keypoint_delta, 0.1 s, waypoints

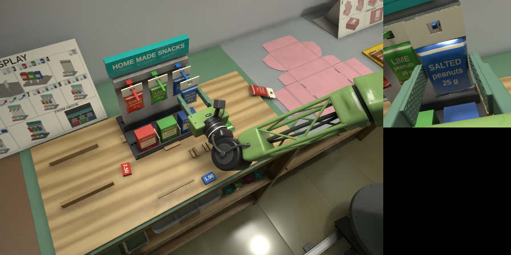R 20 592 539, -49 0 87, 87 0 49, 59. Base. Camera 806, 4 82 57, 100 -5 0

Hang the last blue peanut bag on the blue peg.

R490495517505506503495506498 B500500500
